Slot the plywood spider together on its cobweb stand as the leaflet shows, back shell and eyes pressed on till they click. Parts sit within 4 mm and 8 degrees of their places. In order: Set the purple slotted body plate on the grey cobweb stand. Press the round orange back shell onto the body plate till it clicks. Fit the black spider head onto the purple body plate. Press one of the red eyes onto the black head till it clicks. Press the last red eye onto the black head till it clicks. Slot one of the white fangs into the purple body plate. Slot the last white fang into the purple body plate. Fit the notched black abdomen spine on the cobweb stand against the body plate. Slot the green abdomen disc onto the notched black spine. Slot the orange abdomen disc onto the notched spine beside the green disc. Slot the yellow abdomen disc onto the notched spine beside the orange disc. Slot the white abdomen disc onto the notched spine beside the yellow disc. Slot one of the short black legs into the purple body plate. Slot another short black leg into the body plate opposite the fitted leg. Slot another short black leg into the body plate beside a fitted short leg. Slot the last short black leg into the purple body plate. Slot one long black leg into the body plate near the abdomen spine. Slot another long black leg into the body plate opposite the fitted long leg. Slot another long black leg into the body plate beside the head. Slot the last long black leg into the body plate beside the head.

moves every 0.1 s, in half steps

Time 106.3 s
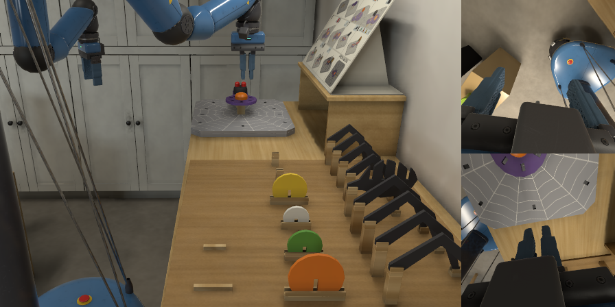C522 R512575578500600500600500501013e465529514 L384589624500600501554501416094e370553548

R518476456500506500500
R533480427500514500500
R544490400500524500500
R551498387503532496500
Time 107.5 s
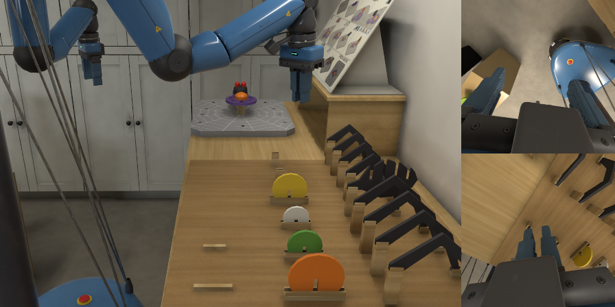C522 R543574508506600502566498425013e469542480 L384589624500600501554501416094e370553548

R551506385499550506500
R553506386499550508500
R551506385496548509500
R551504385497546506500
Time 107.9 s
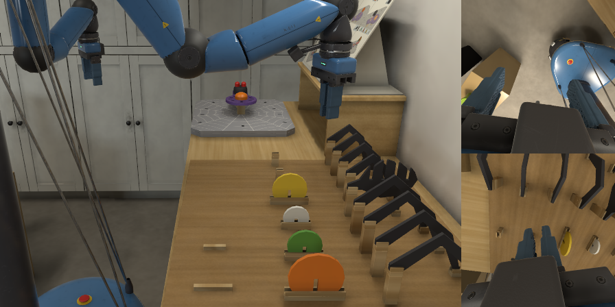C522 R555575482500600500534500406013e477539472 L384589624500600501554501416094e370553548

R551504385500542502500
R551506385500538500500
R548508391498534500500
R541510406498524500500
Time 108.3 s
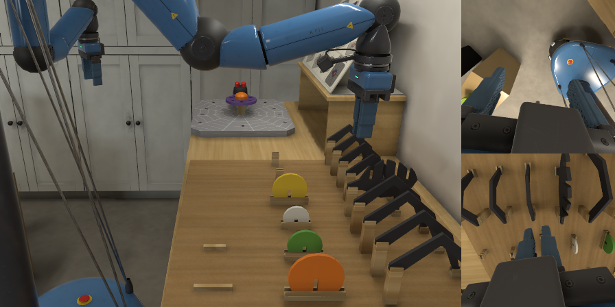C522 R566577457499600500506500400013e486533462 L384589624500600501554501416094e370553548

R534512425498516498500
R523512451498510498500
R513512472
R506506489
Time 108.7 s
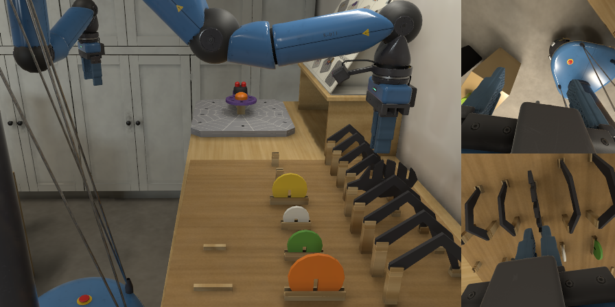C522 R570580447500600500500500400013e491528457 L384589624500600501554501416094e370553548

R502502498
R500500502500500500500
hold
R500502500500500500509
R500516500
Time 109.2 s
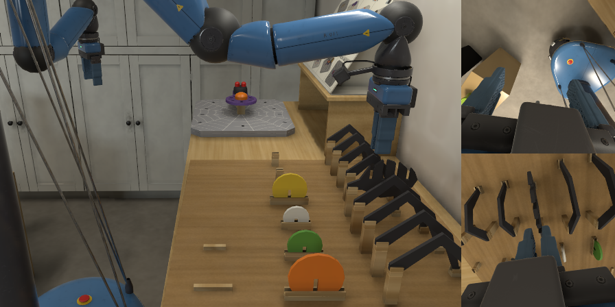C522 R570580447500600500500500400013e491528457 L384589624500600501554501416094e370553548

R500528498
R500536498500500498500
R500536500
R500528500
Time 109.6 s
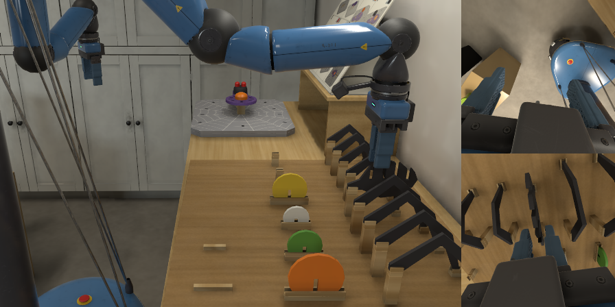C522 R570588447500600500500500400022e491528456 L384589624500600501554501416094e370553548

R500518500
R500508500
hold
hold
hold
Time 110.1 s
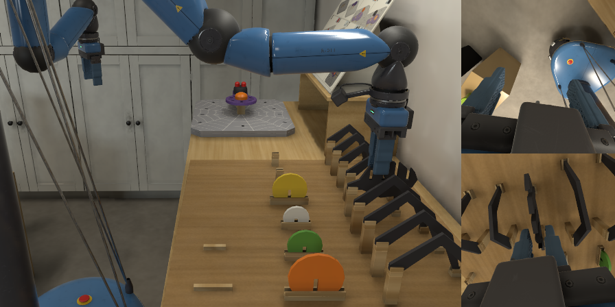C522 R570590447500600500500500400022e491528456 L384589624500600501554501416094e370553548

hold
hold
R500498498
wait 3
R500500500500500500478
R500500498
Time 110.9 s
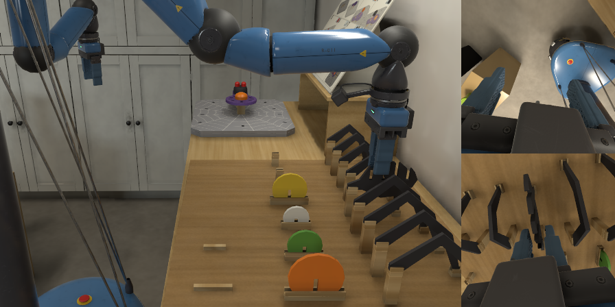C522 R571590446500600500500500400022e491528456 L384589624500600501554501416094e370553548

hold
hold
hold
hold
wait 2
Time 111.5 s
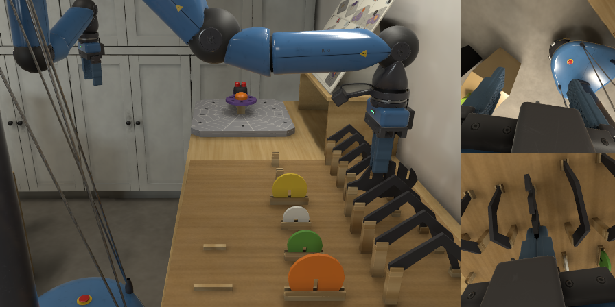C522 R571590446500600500499500400005e491528456 L384589624500600501554501416094e370553548

R498498498
R498494498
R498480498
R500460500
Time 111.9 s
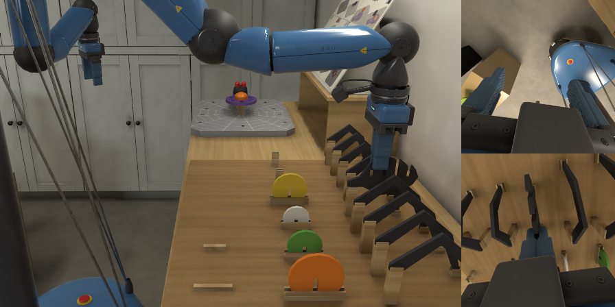C522 R570587446500600501499501400005e491528456 L384589624500600501554501416094e370553548

R500430502
R497406508
R490404521500500500500
R486412532501500496500
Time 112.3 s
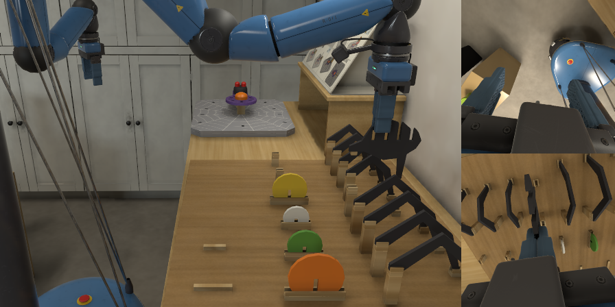C522 R569568449502600500500500400005e491528457 L384589624500600501554501416094e370553548

R480428545499504484500
R476442557499510471500
R470462566503514472500
R466480577506518479500
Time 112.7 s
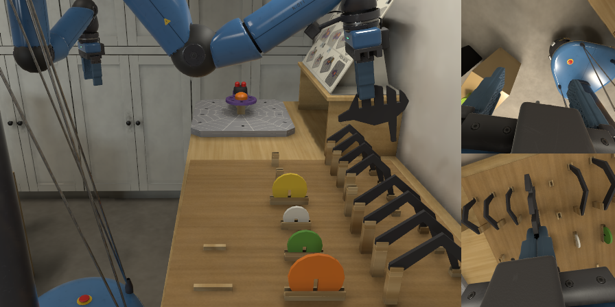C522 R564557462521598499491501400005e482536463 L384589624500600501554501416094e370553548

R461498591510522488500
R458512600513526496500
R454520608514532502500
R451522613515536505500
